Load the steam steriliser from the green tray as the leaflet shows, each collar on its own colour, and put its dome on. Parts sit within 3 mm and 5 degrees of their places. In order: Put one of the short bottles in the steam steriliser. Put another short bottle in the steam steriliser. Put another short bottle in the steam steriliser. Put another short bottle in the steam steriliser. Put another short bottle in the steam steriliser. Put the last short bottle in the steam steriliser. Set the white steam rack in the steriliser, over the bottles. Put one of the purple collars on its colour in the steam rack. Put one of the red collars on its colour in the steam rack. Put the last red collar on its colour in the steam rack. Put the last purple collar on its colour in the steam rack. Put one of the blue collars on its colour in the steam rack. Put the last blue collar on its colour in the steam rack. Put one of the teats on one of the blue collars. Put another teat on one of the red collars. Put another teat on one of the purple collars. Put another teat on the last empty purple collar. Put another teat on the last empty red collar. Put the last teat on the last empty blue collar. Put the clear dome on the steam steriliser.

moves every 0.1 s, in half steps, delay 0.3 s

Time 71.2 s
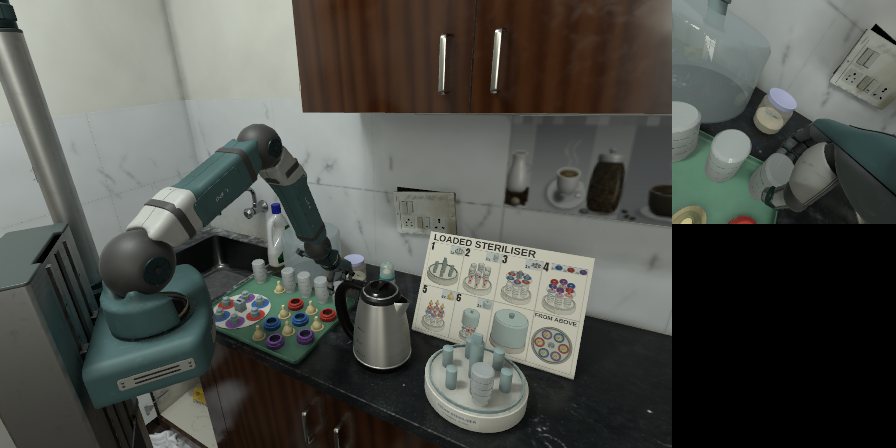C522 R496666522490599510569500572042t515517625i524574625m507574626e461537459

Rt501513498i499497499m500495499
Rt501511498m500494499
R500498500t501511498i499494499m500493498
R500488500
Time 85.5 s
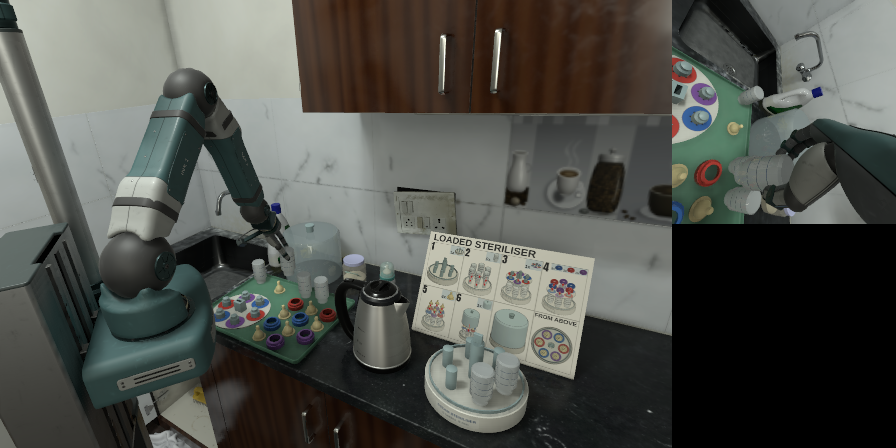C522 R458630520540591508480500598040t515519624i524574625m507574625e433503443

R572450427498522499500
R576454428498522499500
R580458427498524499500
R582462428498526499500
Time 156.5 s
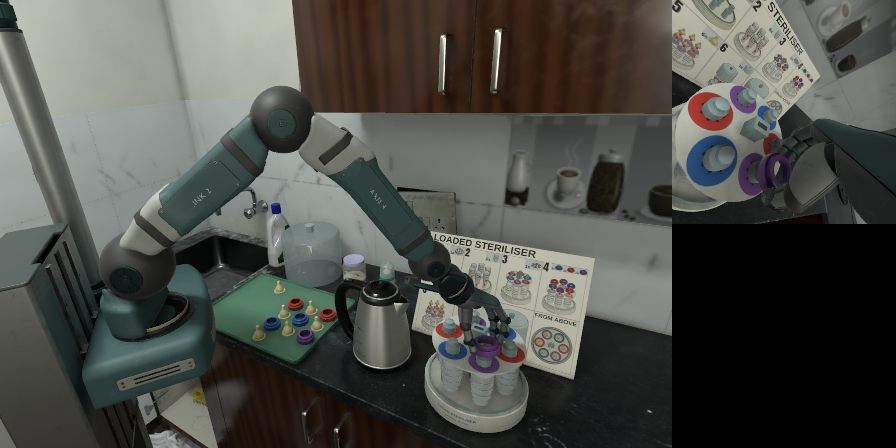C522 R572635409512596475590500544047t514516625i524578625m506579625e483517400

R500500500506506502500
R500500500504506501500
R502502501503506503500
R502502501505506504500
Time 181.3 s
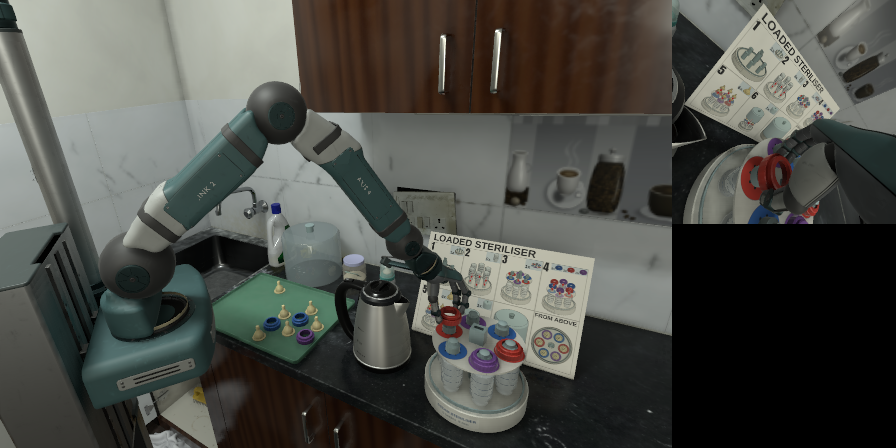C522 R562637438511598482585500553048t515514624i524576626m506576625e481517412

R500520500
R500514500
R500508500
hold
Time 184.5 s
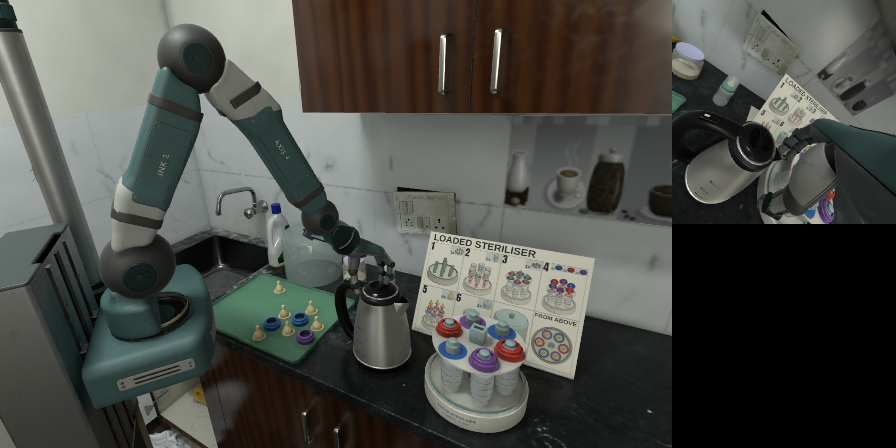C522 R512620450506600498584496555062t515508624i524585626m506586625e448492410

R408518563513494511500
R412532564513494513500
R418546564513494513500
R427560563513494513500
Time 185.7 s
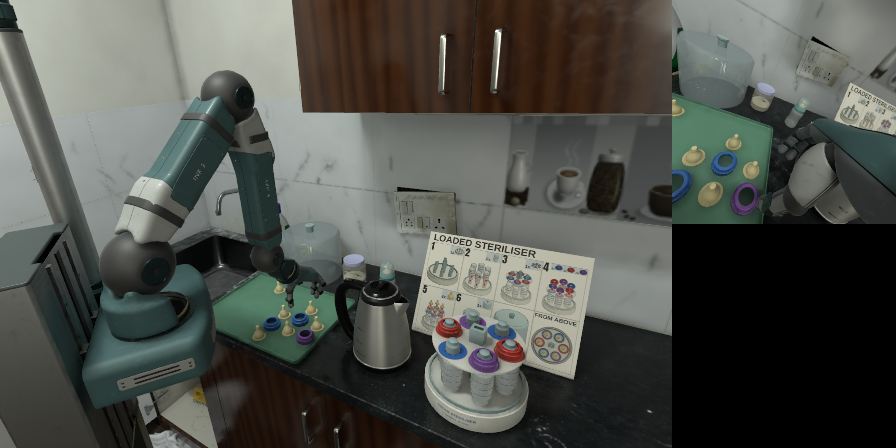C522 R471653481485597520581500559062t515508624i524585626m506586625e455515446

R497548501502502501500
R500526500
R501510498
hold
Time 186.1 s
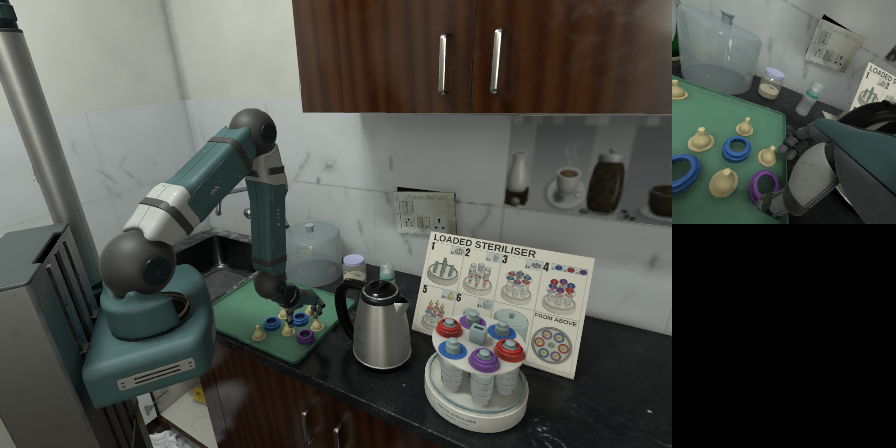C522 R469669483484596522581500558062t515508624i524585626m506586625e460531456

hold
hold
R500512500
R498526499
R498540499
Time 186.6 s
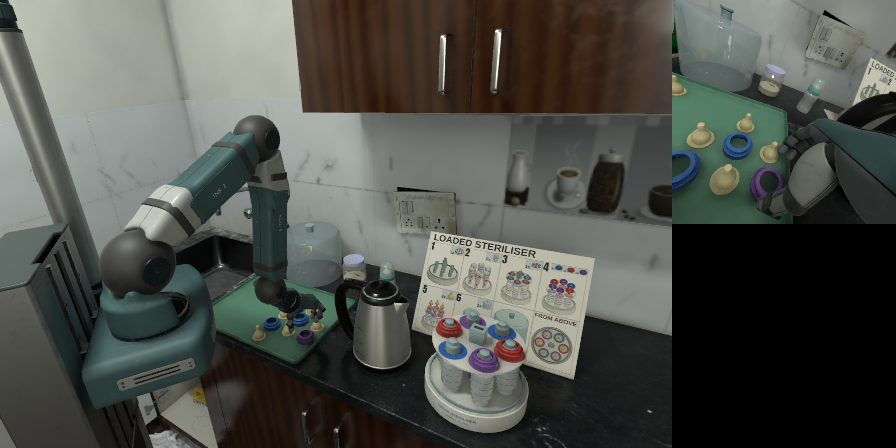C522 R469670482484596522581500558062t515508624i524585626m506586625e461532456

R499548497t500505500i500497500m500495500
R501544498
R501532498t500505500i500496500m500495500
R500518500t500504500i500496500m500495500
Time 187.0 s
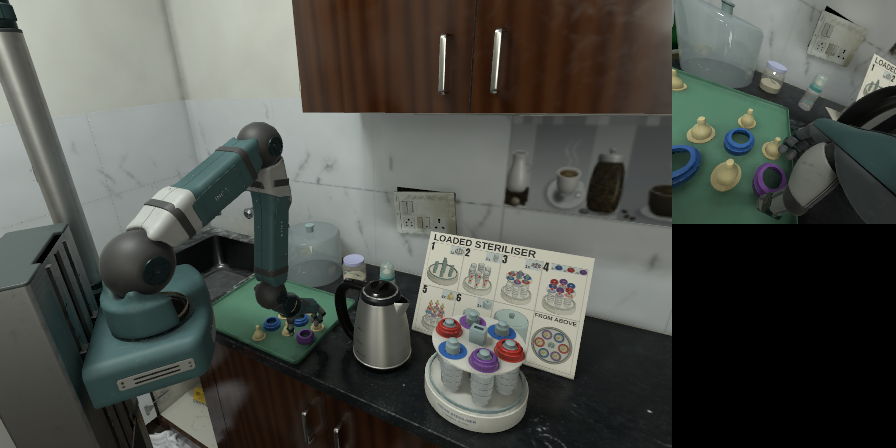C522 R469676482484596522581500558062t515508624i524585626m506585625e462540459

Rt500504500i500496500m500495500
Rt500504500i500495500
Rt500499500i500499500m500495500
hold
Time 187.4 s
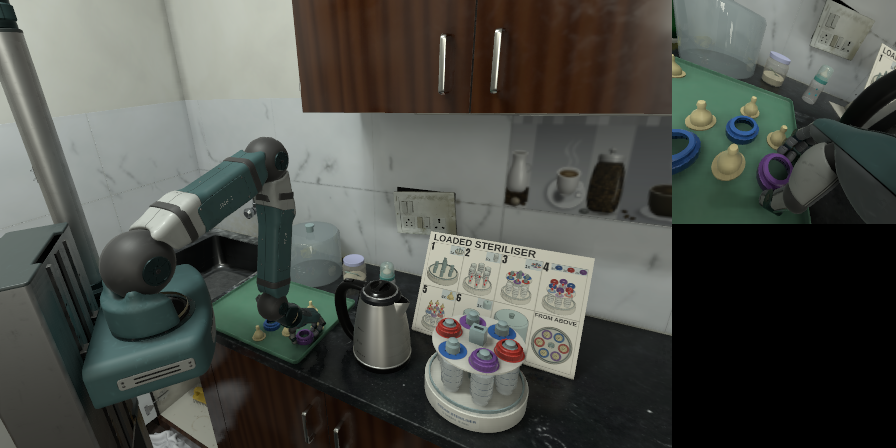C522 R470682482484596523581500558050t515514625i524580626m506579625e463545460

Rm500495500
Ri500498500m500499500
Rt500505499i499496499m500498499
R496500499t500509499i499495499m500496499
R498490499t500512499i499494499m500494499
R498474499t501510499
R500456500t501511499i500494499
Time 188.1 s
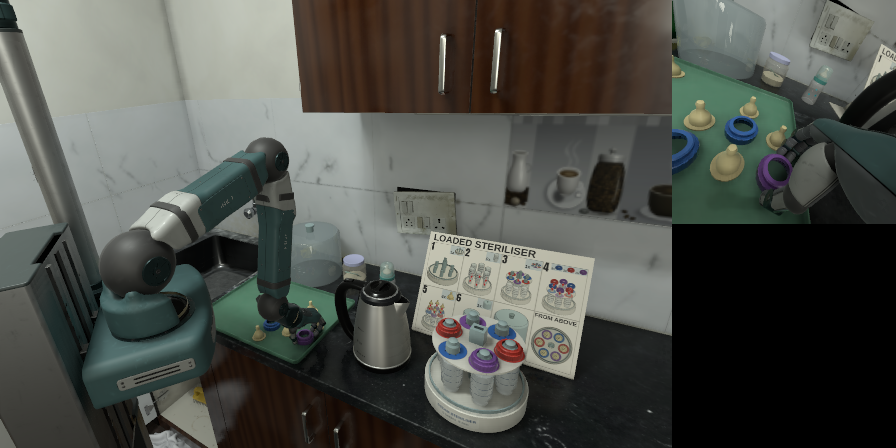C522 R469682482484596522581500558048t515514624i524578625m507578625e463545460

R500440500
R500424500
R501412496
R505402491500502500500
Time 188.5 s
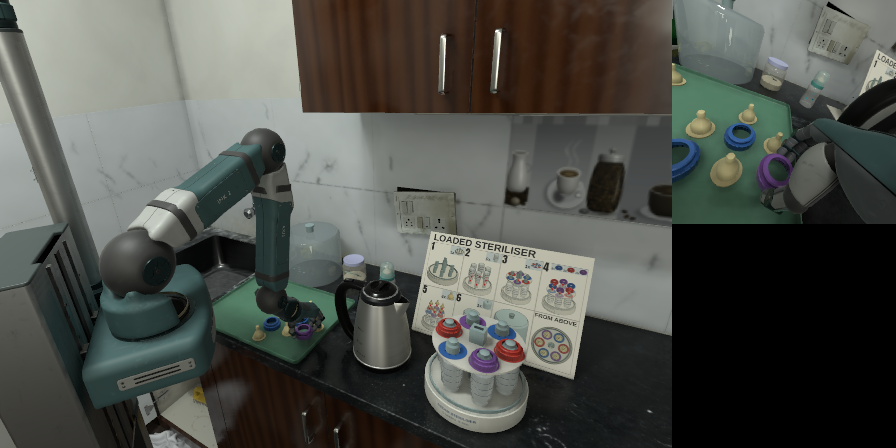C522 R469673482484596522581500558048t515515624i524578625m507577625e462536458

R508396488500504500500
R516394482500506500500
R524396476500510500500
R535404471499512502500
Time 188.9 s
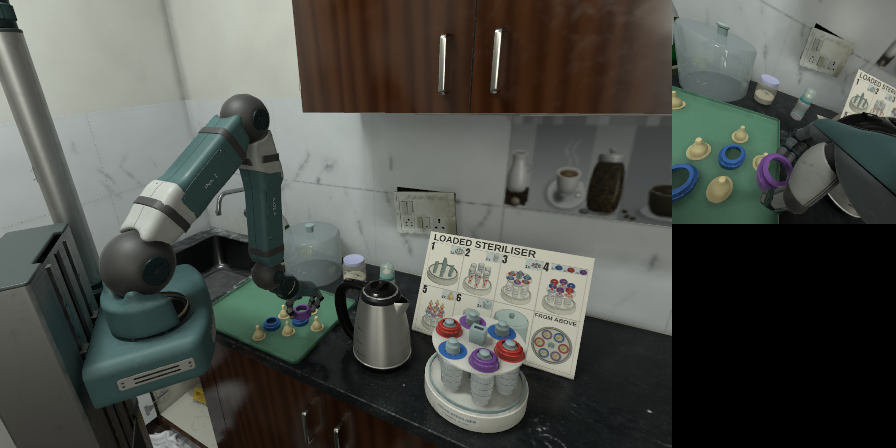C522 R471653481485596523582500557048t515515624i524577625m507577625e455516447

R544410468499516502500
R560418465500518500500
R573428463500520500500
R585442465498522499500
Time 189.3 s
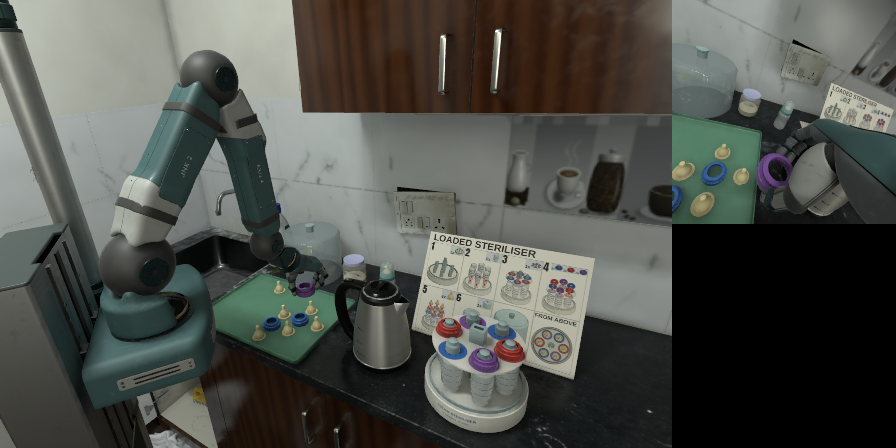C522 R477633475486596524587500549048t515515624i524577625m507577625e447498428

R593452465498522499500
R601462468500522500500
R607470470500522500500
R608480472500520500500
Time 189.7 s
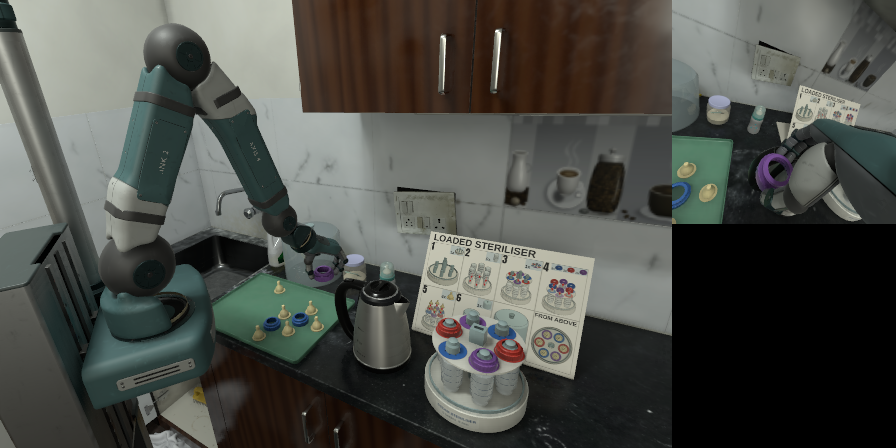C522 R496619467491596526594500533048t515515624i524577625m507577625e442492415

R610488473500520500500
R612494473501518498500
R612498473499516497500
R609504475499514497500
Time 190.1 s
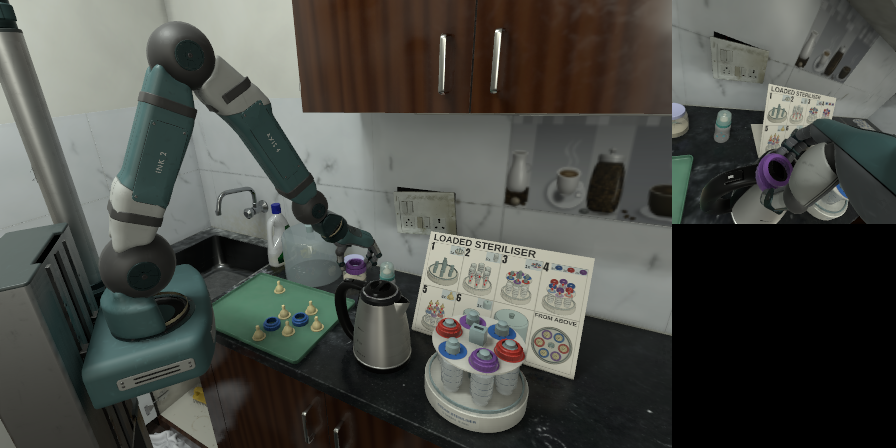C522 R515615463494596527598501520048t515515624i524577625m507577625e448493412

R609510475501514498500
R608516472501514498500
R606522471500514500500
R605528469500512500500
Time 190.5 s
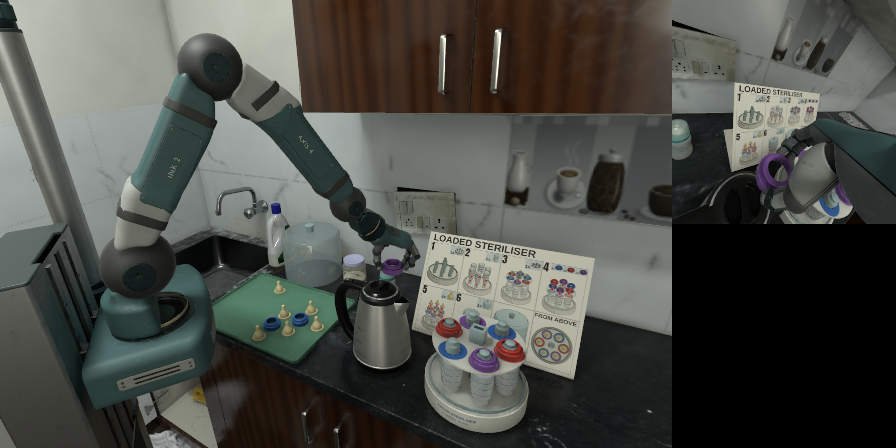C522 R541615458497596527600500508048t515515624i524577625m507577625e459499413

R602536466501512498500
R595544459501512498500
R588550457501512498500
R573554456501510498500
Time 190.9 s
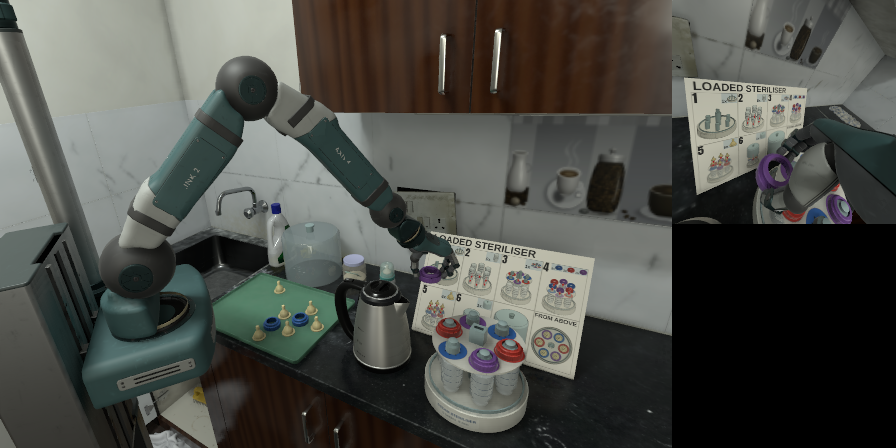C522 R560620453499596527600501500048t515515624i524577625m507577625e472508413

R553552460501508498500
R533542471501506498500
R517530480501504498500
R508518490
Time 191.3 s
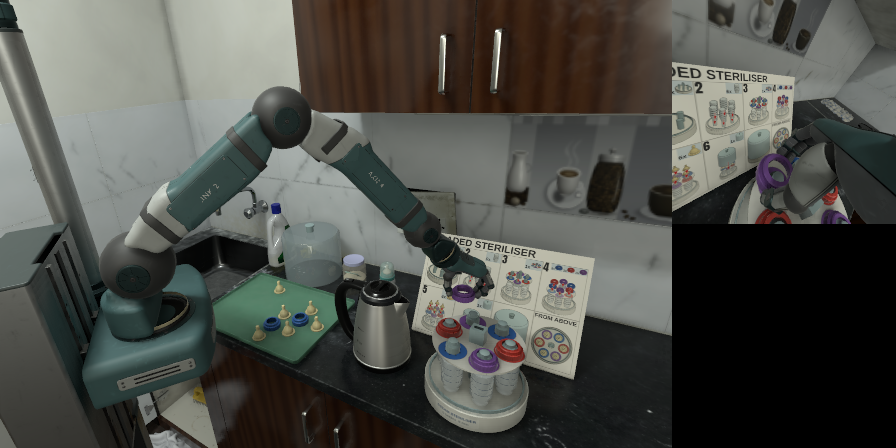C522 R575631445501596527600501492048t515515624i524577625m507577625e484520412

hold
hold
hold
hold
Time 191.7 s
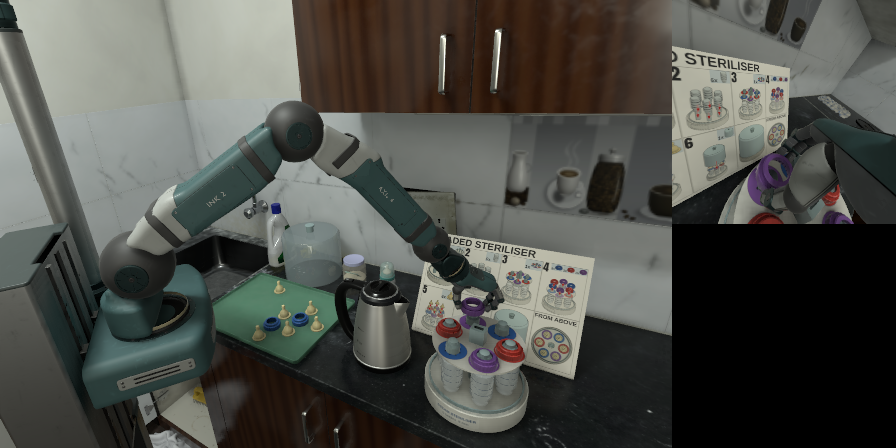C522 R577635442502596527600500491048t515515624i524577625m507577625e486523411

hold
Rt502511499m499495499
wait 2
R502506501
R506514500
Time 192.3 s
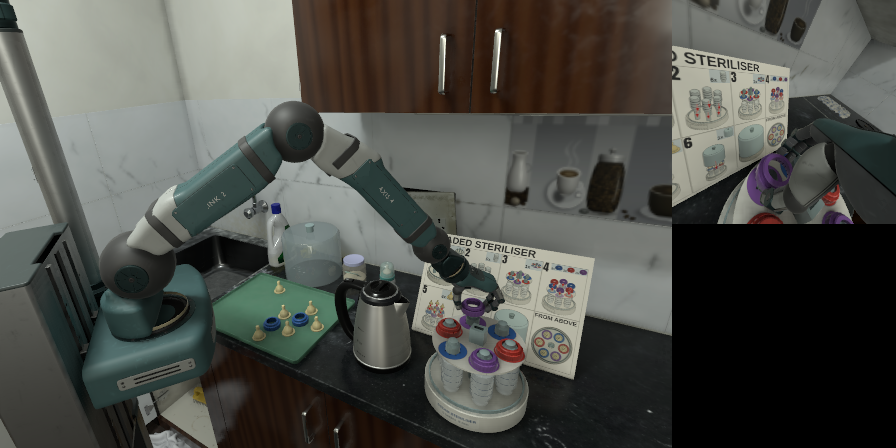C522 R577635442502596527600500491048t516515624i524577625m506577625e486523411

R504524499
R502532501
R500530500
R500526500
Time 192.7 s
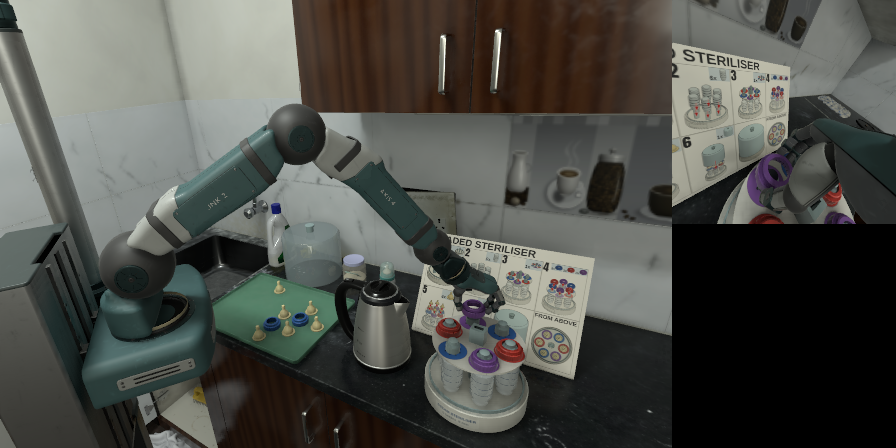C522 R578638442502596527600500491048t516515624i524577625m506577625e488526411

R500520500
R500514500
R500508500
hold
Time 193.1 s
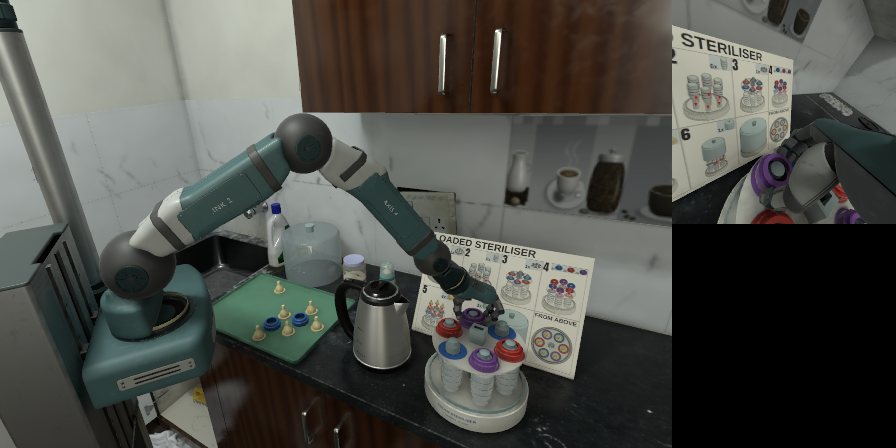C522 R578644442502596527600500491048t516515624i524577625m506577625e490529412

Rt500511499
hold
hold
Rt500506500i500497500m500498500
Rt501500500i500500501m500499500
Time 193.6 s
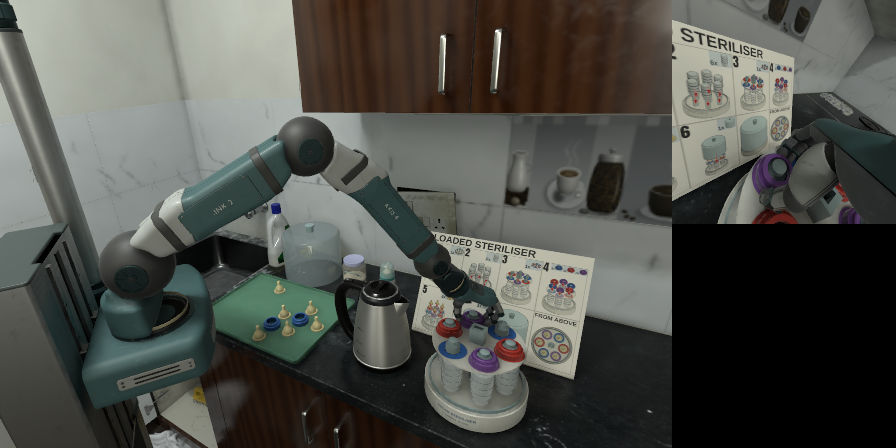C522 R578644442502596527600500491048t516514624i524577625m506577625e490530412

Rt500498500i500502500m500502500
R500498500t500496500i500504500m500504500
Rt500496500i500505500m500505500
Ri500504500m500504500
Rt500499500m500503500
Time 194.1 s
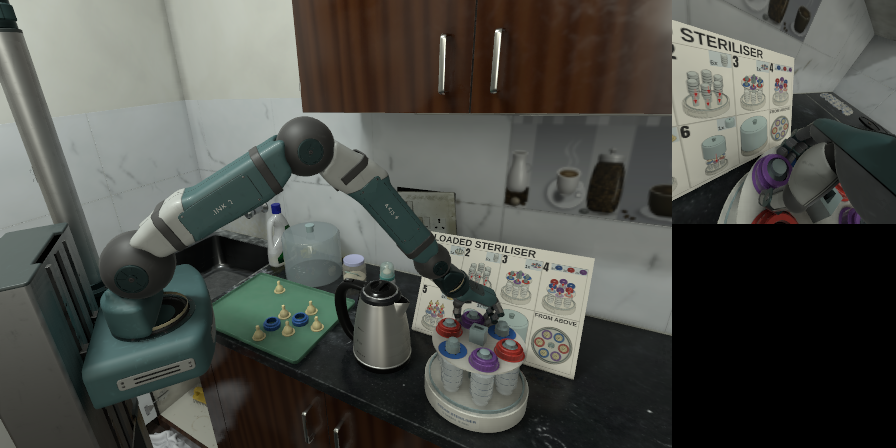C522 R578644442502596527600500491051t516512625i524579626m506578625e490530412

R500494500t499500500m500502500
R500480500
R496462499
R492444499t499499500i500501500m500502500
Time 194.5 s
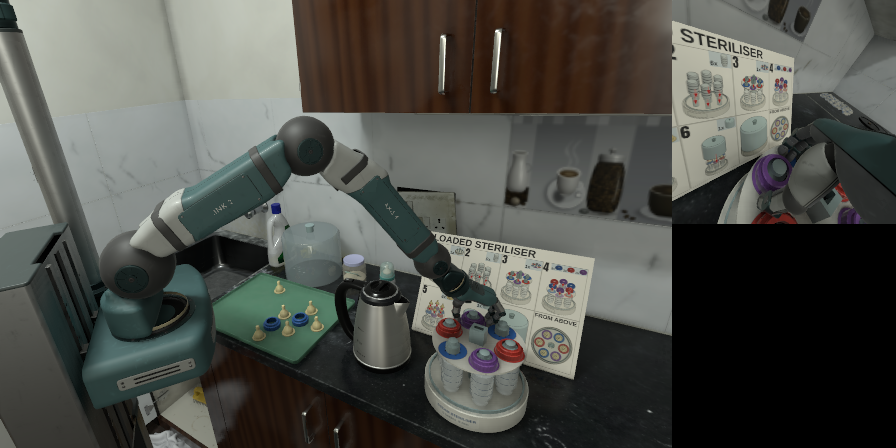C522 R578644442502596527600500491059t516509625i524583626m506583625e490529412

R470438507498496499500i499502500
R439442518498490499500t500499500
R417450530496486499500i500501500
R406458537494482498500
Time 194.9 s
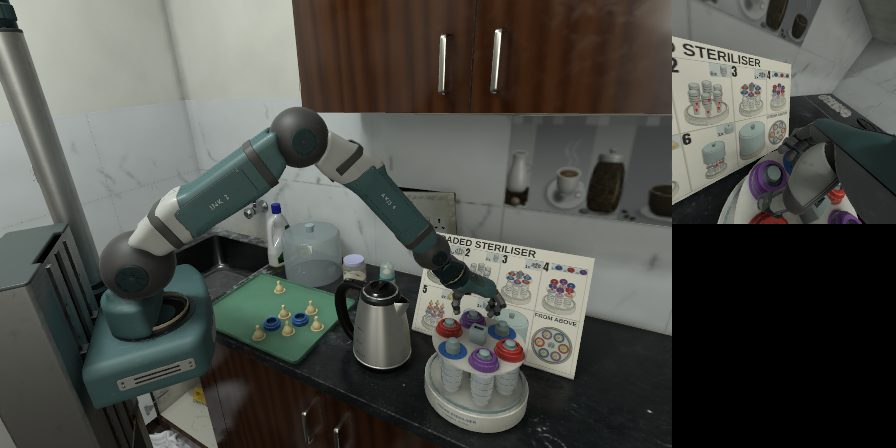C522 R577635442503596527600500491060t515509625i524584625m506584625e485522411

R404468542492476499500
R405474547490474499500
R404478551490470499500
R402482554489468496500
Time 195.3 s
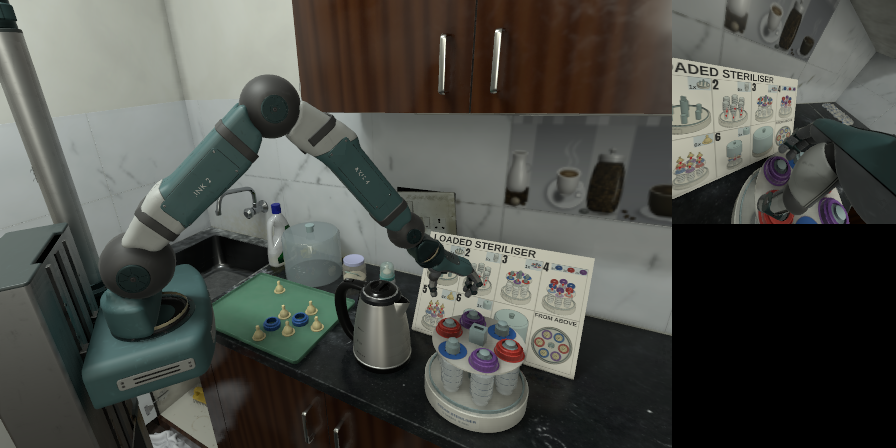C522 R559625448502597524600498502061t515509625i524585626m506585625e473509413

R406486556489466496500
R411492553489466496500
R416496552489466494500
R418500553489464494500
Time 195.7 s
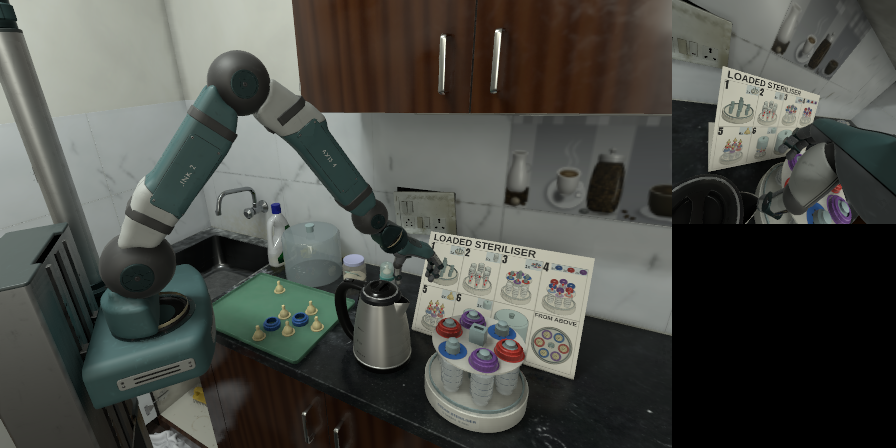C522 R540621457500599517597496524062t515508625i524585626m506585625e462501415

R420504552487464494500
R423508551489464494500
R425510549489466494500
R426514547490466492500
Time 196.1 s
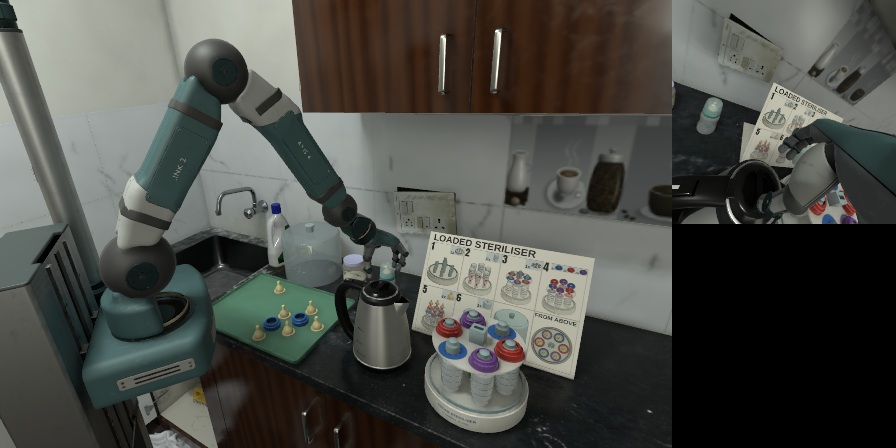C522 R523620467502600508588495547062t515508625i524585626m506585625e455498418

R428518548492466493500
R428524546492466493500
R430528547492466491500
R429534544492466491500
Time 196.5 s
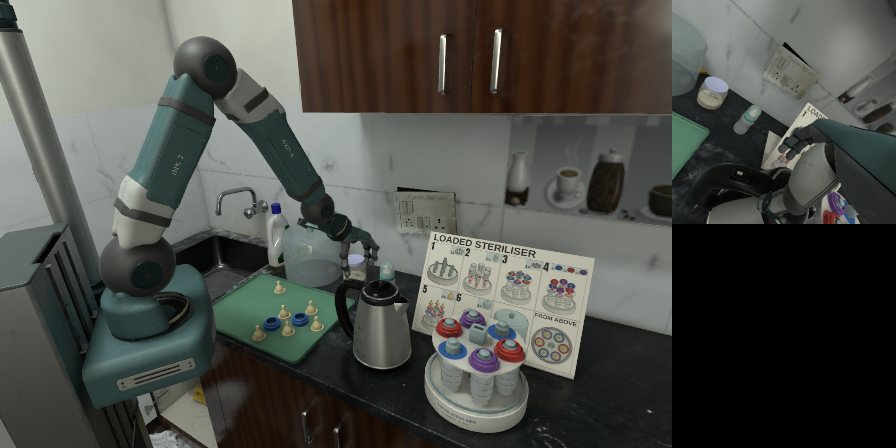C522 R508623476506600501573495568062t515508625i524585626m506585625e450497423

R429540544492466491500
R430544547492466491500
R430552547492466491500
R429558544492466491500
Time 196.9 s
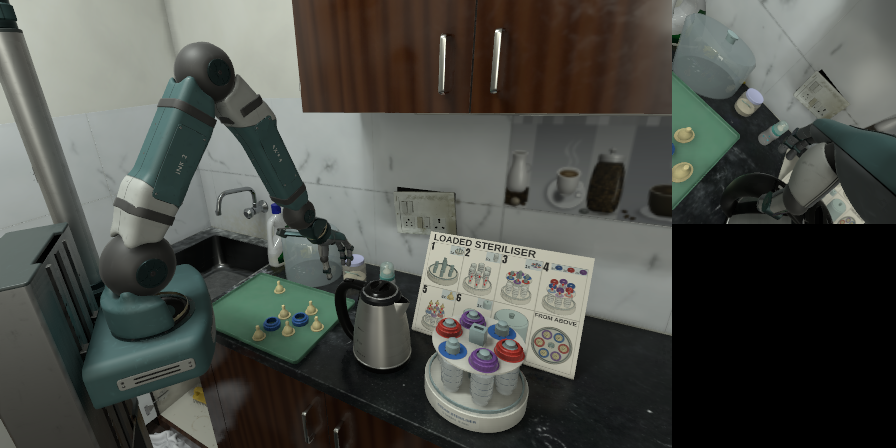C522 R494629485513599497553496585062t515508625i524585626m506585625e448500430

R429568542494466492500
R430576540496468492500
R435582538496472492500
R440586535498474493500
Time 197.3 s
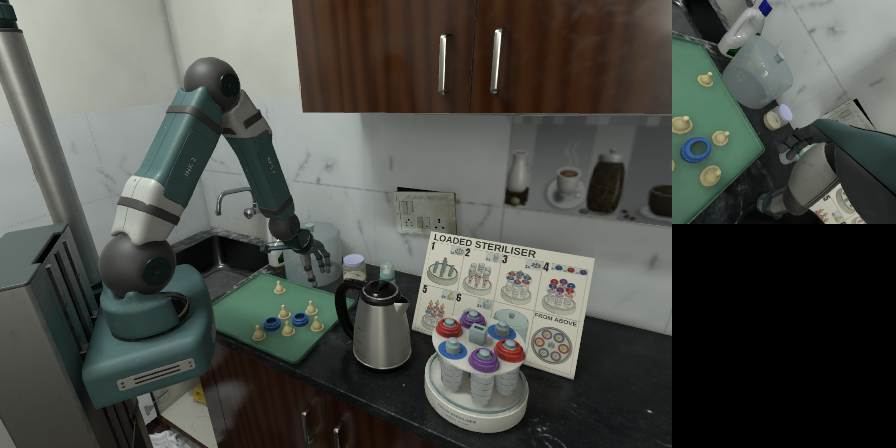C522 R480640494520598495530498595062t515508625i524585626m506585625e448508443

R448584529499480496500
R459576522499486497500
R472560516501490498500
R480542510
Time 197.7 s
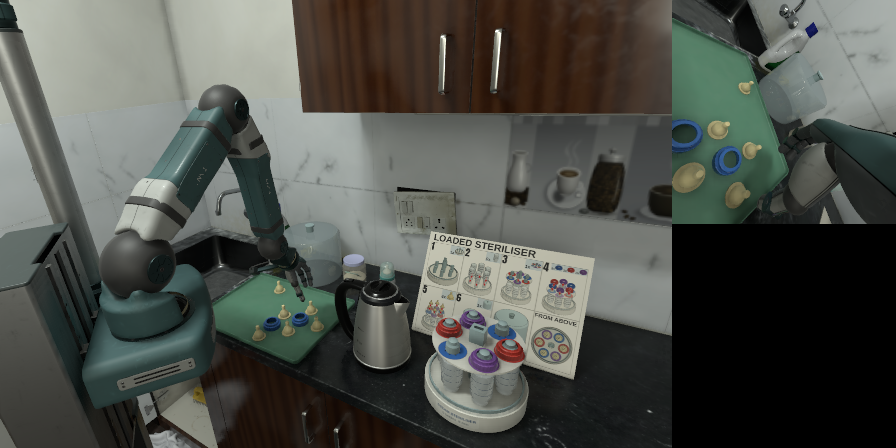C522 R468658501527596497510500599062t515508625i524585626m506585625e447522457

R488524505500498500500
hold
hold
hold
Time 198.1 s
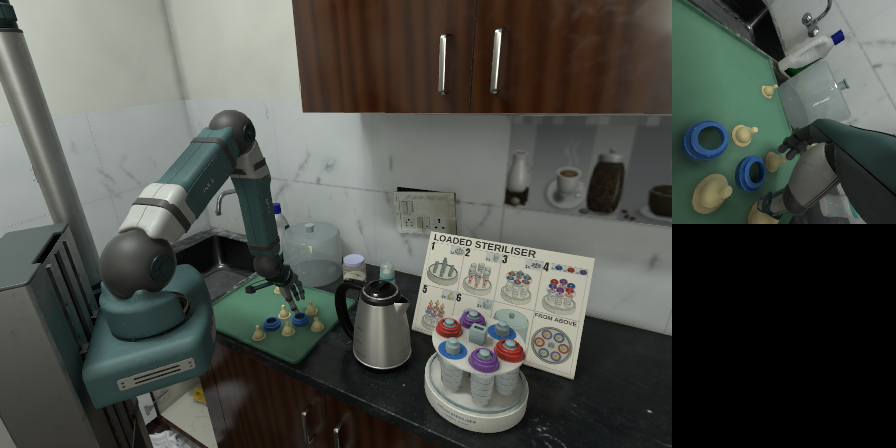C522 R463669504527596499504500600062t515508625i524585626m506585625e446531463

hold
R500512500
R502526501
R502540501
R500546500t500504500i500495500m500495501
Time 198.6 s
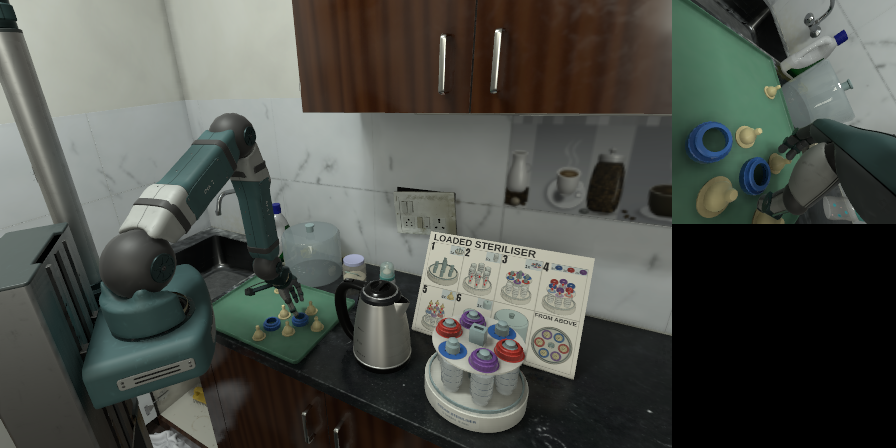C522 R463670504527596499504500600062t515508625i524585626m506585625e446532464

R499544497
R500532500t500504500i500495500m500495500
R500518500t500504500i500495500m500495500
Rt500504500i500495500m500494500
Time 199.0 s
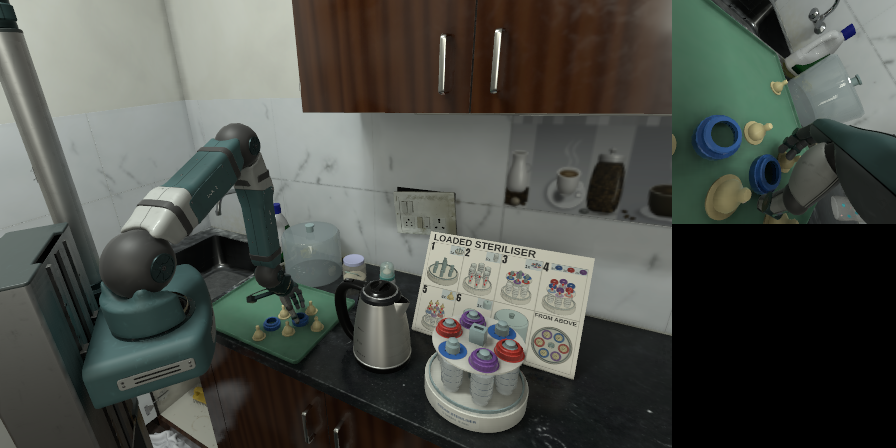C522 R463679504527596498504501600058t515510625i524583626m506583625e448540467

R499502497500500500500t500504500i500495500
Rt500499500i500495500m500500499
Ri500494500
hold
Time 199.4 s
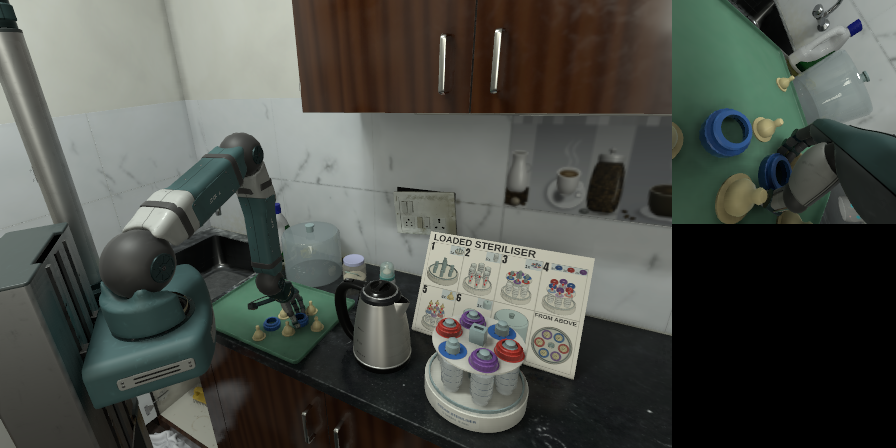C522 R463682505528596499504500600050t515513625i524579626m506578626e448542468

Ri500497500
Rt500505499i500498499m500498500
R501500496t500509499i500496499m500496500
R501490498t500512499i500494499m500495499
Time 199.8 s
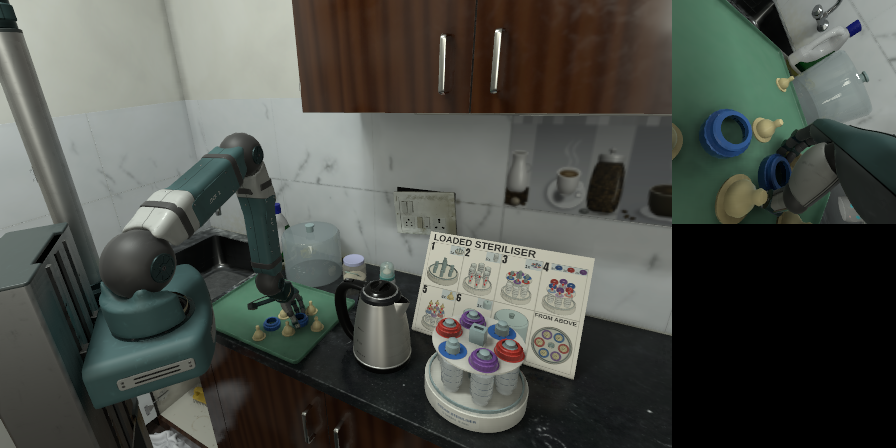C522 R463682505528596499504499600051t515512625i524577626m506578625e448542468

R501474498t500510499m500495499
R502456501t501511499i499493499m500494499
R508444502
R534442513500506500500
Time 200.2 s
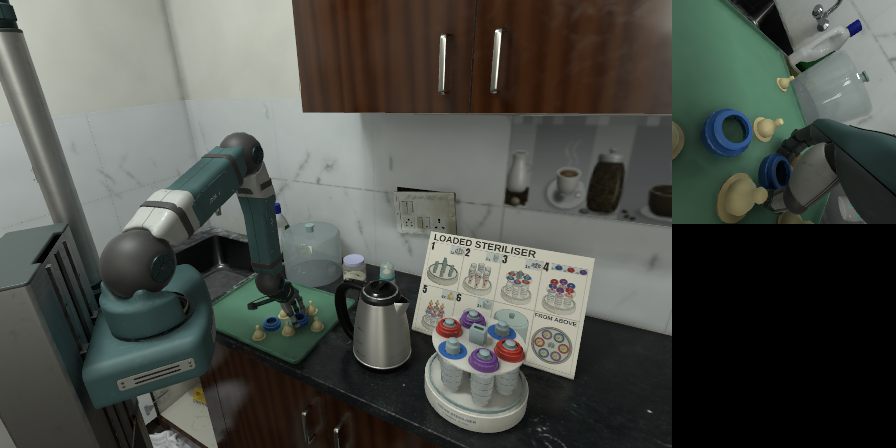C522 R463680504527596499504500600048t515514624i524577625m506577625e448540467

R562446524500512500500
R584450527500514500500
R594452522500516500500
R600454516500518500500
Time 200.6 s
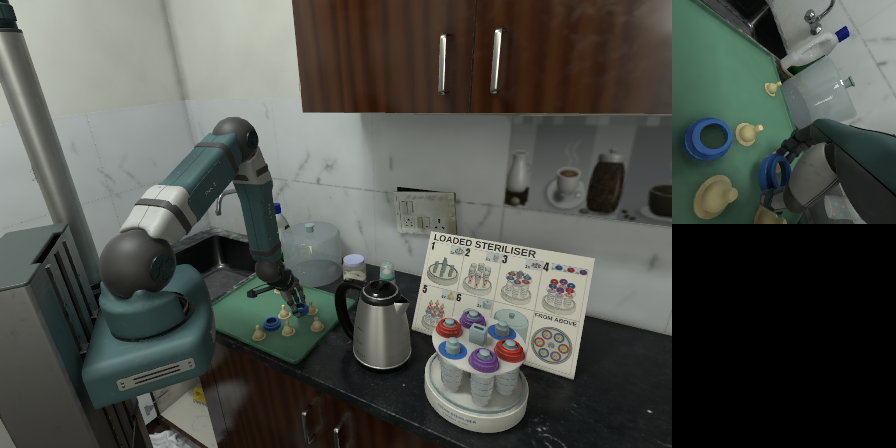C522 R467669506528596498507500600048t515514624i524576625m506577625e449530462

R603454508500518500500
R603456500500518500500
R603456494500516500500
R604456485500516500500
